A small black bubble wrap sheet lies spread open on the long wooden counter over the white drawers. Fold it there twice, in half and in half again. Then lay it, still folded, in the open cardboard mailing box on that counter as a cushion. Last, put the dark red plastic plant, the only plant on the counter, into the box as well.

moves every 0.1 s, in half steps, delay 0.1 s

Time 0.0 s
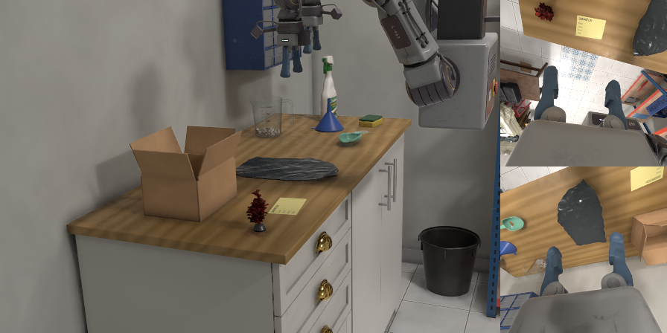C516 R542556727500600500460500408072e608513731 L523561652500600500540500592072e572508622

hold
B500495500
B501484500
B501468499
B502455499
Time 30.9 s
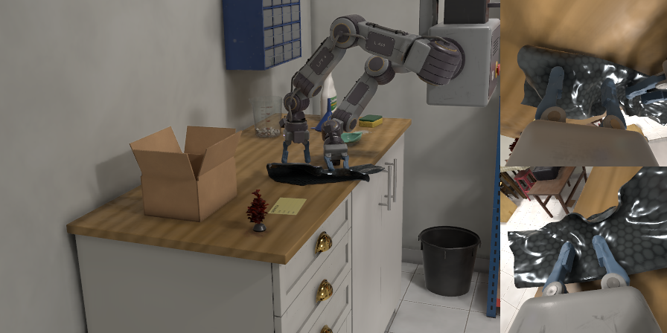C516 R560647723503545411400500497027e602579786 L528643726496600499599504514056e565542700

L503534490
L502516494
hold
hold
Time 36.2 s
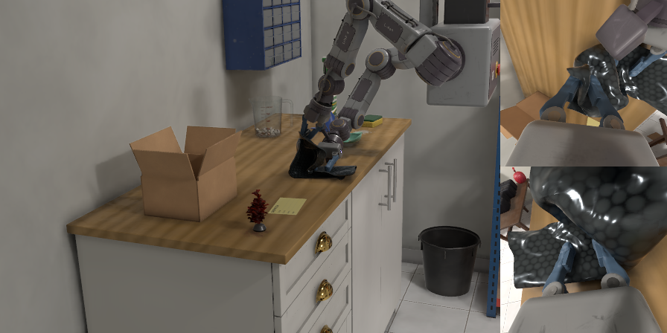C516 R546647732456545423413500550027e604576793 L540624735453583529571555456005e575521697

R492506509 L569552477523506538500e464568522
R495506506501506498500 L568570478522504536500e457612539
L563584487521504531500e454652543
L556590495518504525500e459678531
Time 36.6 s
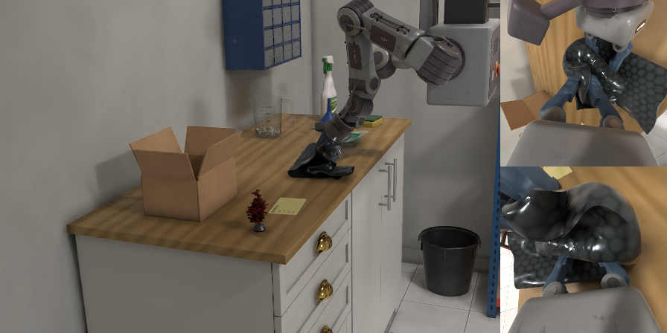C516 R545647733453545424415500553027e604576794 L550634732440569539558572462005e568537702

L547584497513502519500e469674513
L535570498510500513500e481648497
L523548498
hold
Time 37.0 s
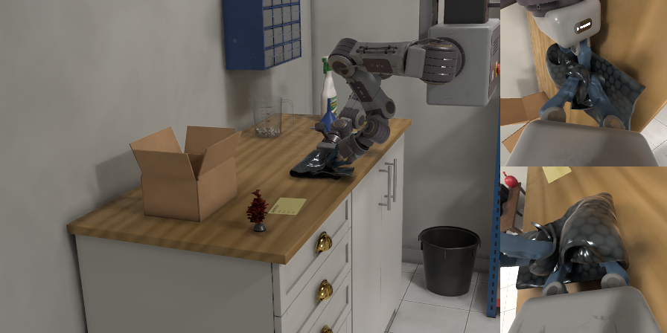C516 R545647733453544424415499552027e605576794 L555643731433558546548581467006e564562702

R499504502501502496500
R504502501501500498500 L502498504498500499500
hold
hold
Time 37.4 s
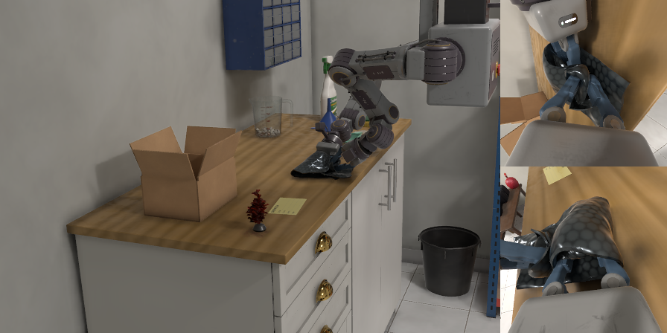C516 R545647733452543423415498552026e605577794 L556643731433557547547582467004e563564702

hold
hold
R504504498501502496490
R500506500501506493490
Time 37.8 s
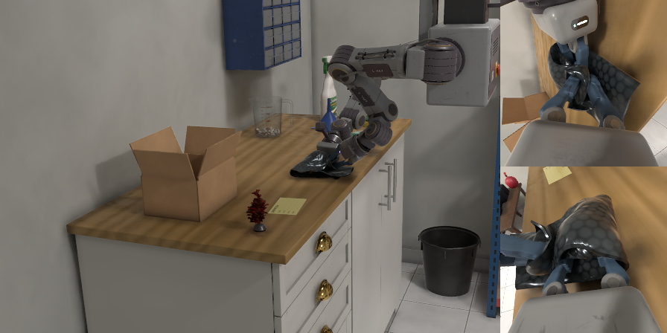C516 R545647733452544424415498552025e605576794 L556642731433558547547582467004e563563702

R499506502501508493490
R495506503502508494490 L500506500
L501512496500498497500
L505518491498496496500
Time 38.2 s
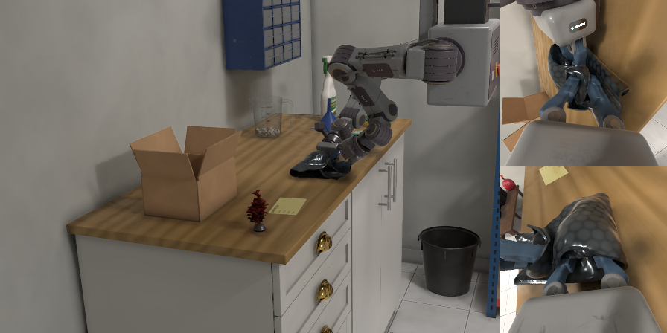C516 R544647734451545426417500556012e605576794 L556643731433558546548582467004e564563702

R502506501 L506520490497496495500
L506520490495496493500
L504514493
hold
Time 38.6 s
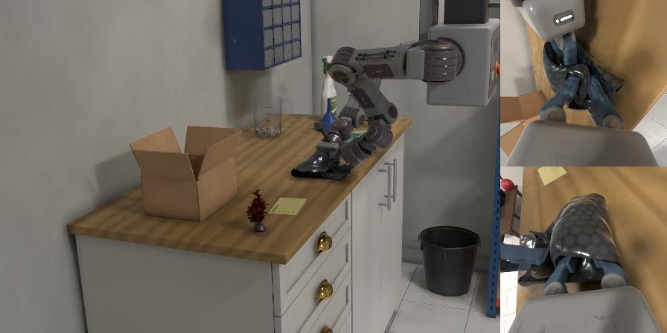C516 R544647734450545426417500556011e605576794 L556646730434560544551580467004e564564702

L503506497498500499490
hold
hold
hold
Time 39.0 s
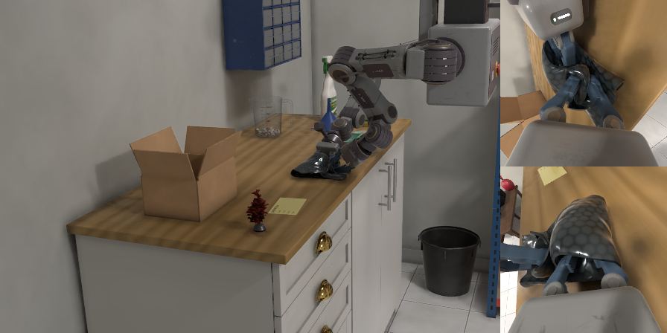C516 R544647734450545426417500556011e605576794 L556646730434561544551580467004e564564702

hold
R510502506 L500508497
R521496512 L498512499
R532494527
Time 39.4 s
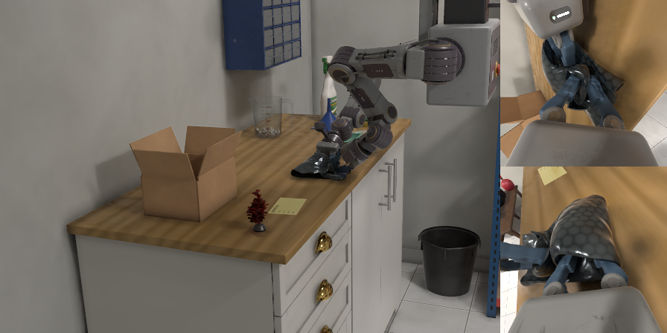C516 R545647735450546426417500556011e605575795 L556646730434561544551580466004e564563702

R538492542500500497500
R539490550
R538488555503500497494
R528478554508502494494
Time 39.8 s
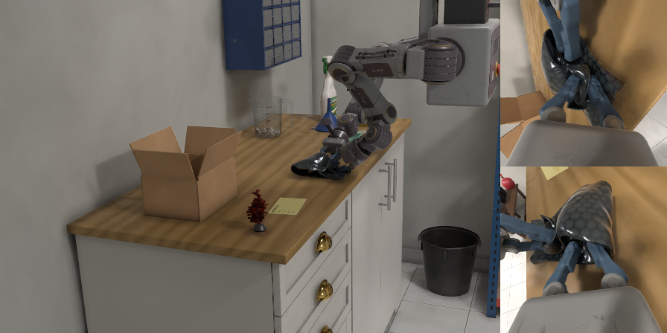C516 R552645743451547426417501556011e608571802 L556646730434561544550579466004e564563702

R516464550515504489489
R499450541523506482500
R485444527528508479500
R466444503531508479500
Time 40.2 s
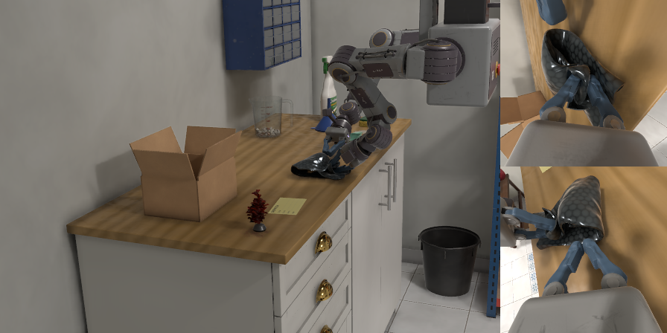C516 R552636750453561436420501560000e609556805 L556646730434561544550579466004e564563702

R448450478527508481500
R431464448519506487500
R425478427
R432490425
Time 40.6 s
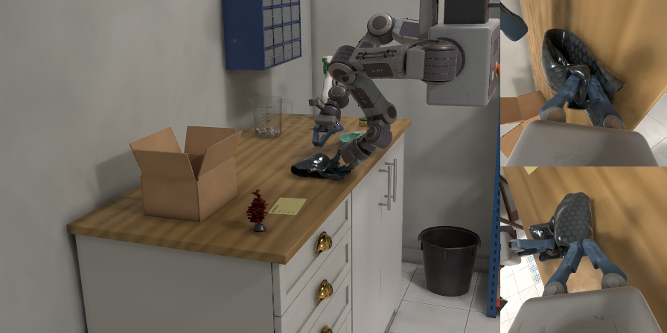C516 R542631743457570444422501562000e603548794 L556646730434561544551579466004e564563702

R446494437
R470498462
R485498480
hold
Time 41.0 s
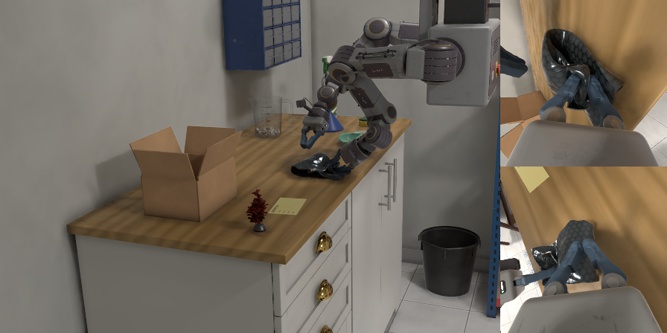C516 R535630735456571444422501562000e600551787 L556646730434561544551579466004e564563702

hold
hold
R496520499500504500500
R491542498500508500500
R493562499
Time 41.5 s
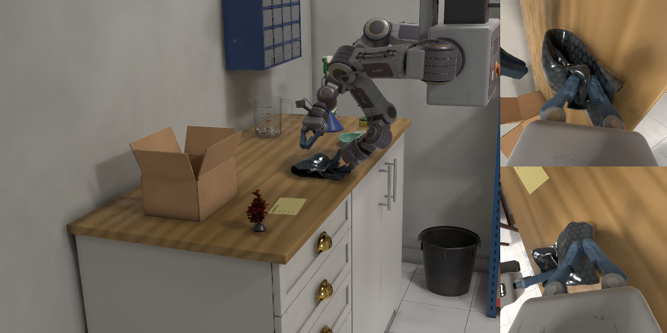C516 R534633735455571445423501564000e599553786 L556646730434561544551579466004e564563702

R497570500
R502568501
R503558500
R503518500
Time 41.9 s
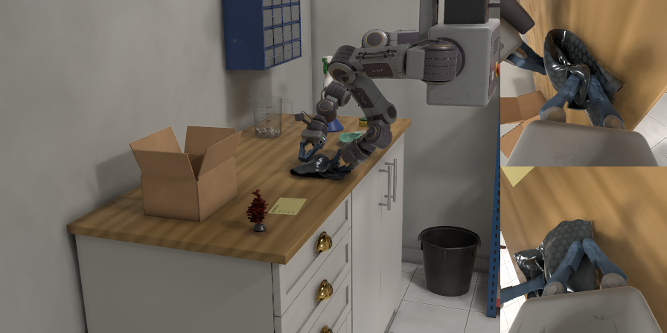C516 R533644735455571446424501565000e598563784 L556646730434561544551579466004e564563702

R506478505
R522452526
R538454548e518438547
R546486551e520462545
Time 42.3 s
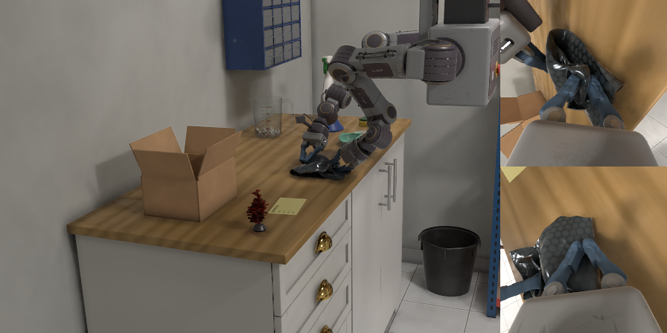C516 R536639739454571446424501565000e600557788 L556646730434561544551579466004e564563702

R538522542e514496530
R524548525
R514548512500500500520
R506508502
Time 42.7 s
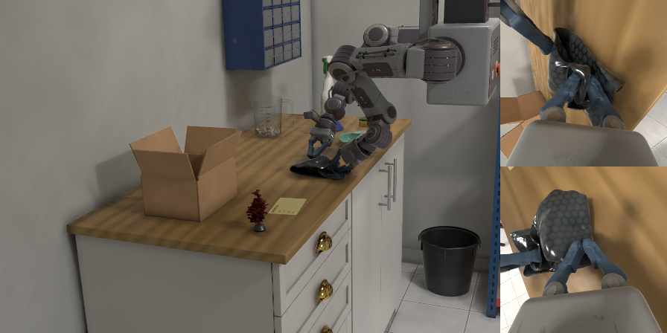C516 R541643744454570446424501565000e601559792 L556646730434561544551579466004e564563702

R503466500502498501540
R503444503509486502540
R506448502515474504540
R509466502520466507540
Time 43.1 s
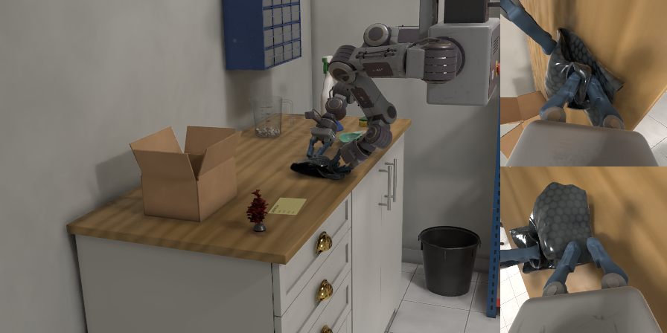C516 R542639745456571446421498562020e602552792 L556646730434561544551579466004e564563702

R510480501522462508536
R513490500523460506500
R512494502523460506500
R512494502523460506500
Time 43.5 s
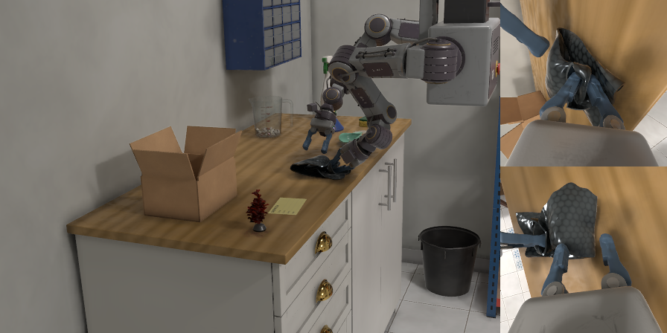C516 R544635745465577447410487541056e601546788 L556646730434561544551579466004e564563702

R510494503524460509500
R510494503524460509500
R510496503524462509500
R510494503523462506500
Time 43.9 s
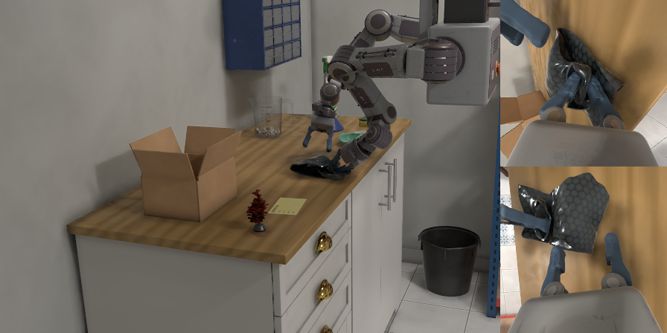C516 R546634746474583451403477513060e600542784 L556646730434561544551579466004e564563702

R510494503523462506500
R510494503523460506500
R512496502525460508500
R510494503524460509500
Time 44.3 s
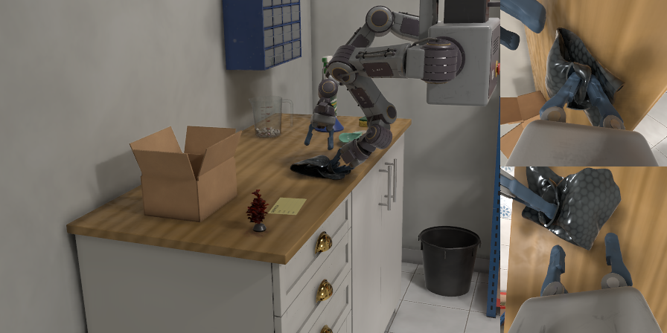C516 R547633746480588457404473489060e600539778 L556646730434561544551579466004e564563702

R510494503522460508500
R509494505522462508500e503484471
R510494503523462506500e504484477
R510494503525462508500e504486483
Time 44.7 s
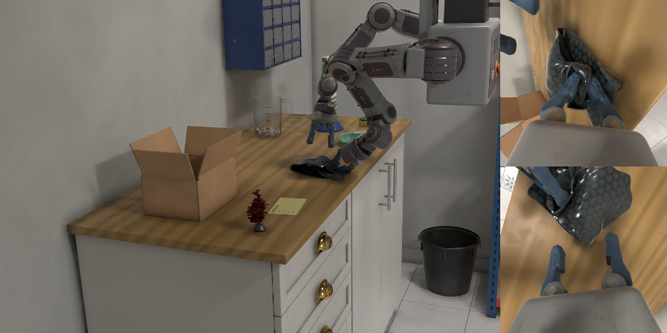C516 R549632747485593467413472460060e600536772 L556646730434561544551579466004e564563702

R509494505525460508500e505486488
R509494505525460508500e505488488
R510494503523462506500e503488490
R509494502520466507500e503490490
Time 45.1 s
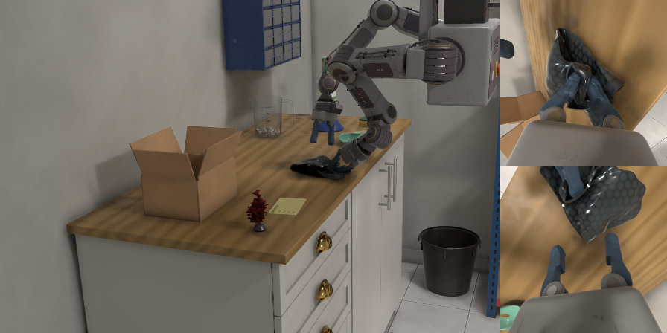C516 R550631748487596477425475439060e601534770 L556646730434561544551579466004e564563702

R506496502516474506500e502492494
R504498501510484503500
R503498500504492501500
hold
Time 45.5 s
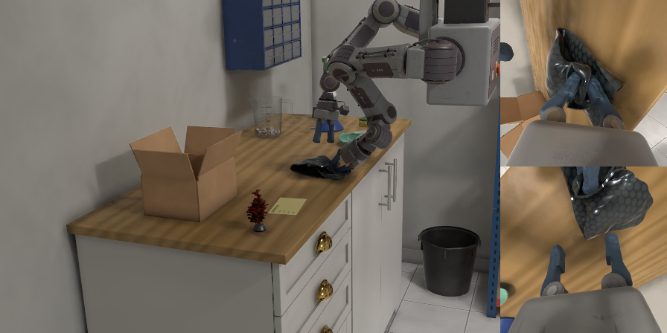C516 R551630748487598484436479426060e601532769 L556646730434561544551579466004e564563702

hold
hold
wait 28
R496514492494498498496
R493528484491494495500
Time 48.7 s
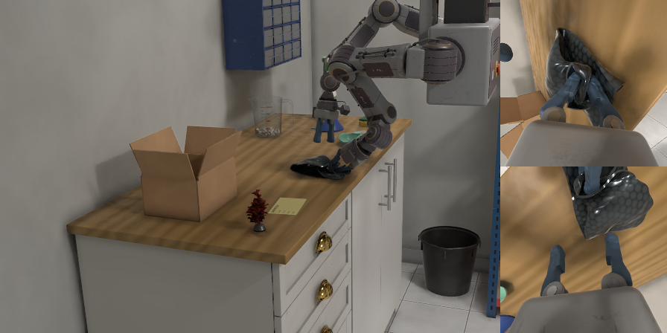C516 R551631747488598482436479426058e601533769 L556646730434561544551579466004e564563702

R488548477485492493500
R486562473484490492500
R489566478
R494564485493496496500
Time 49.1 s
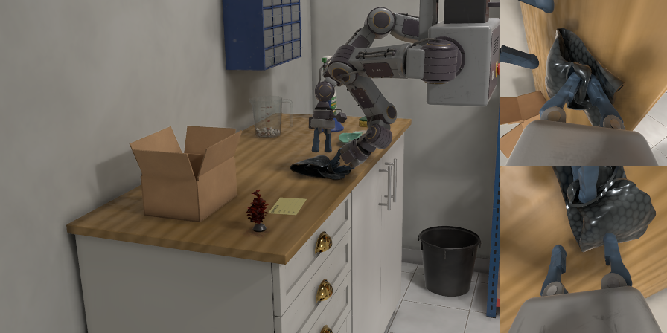C516 R549640744493596474439476425056e597544770 L556646730434561544551579466004e564563702

R498556493
R500546497
R500530500
R502514501
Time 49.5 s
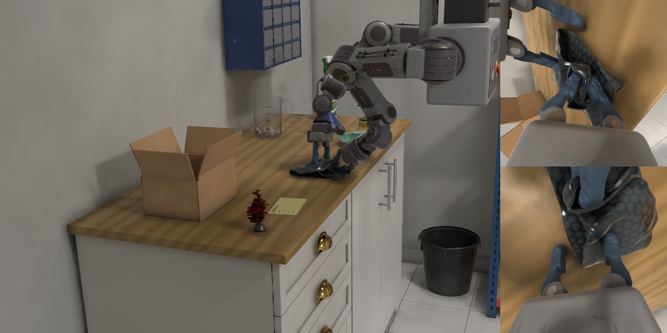C516 R548648743494596473439475425056e596552770 L556646730434561544551579466004e564563702

R502508501500500500490
hold
hold
R501508498
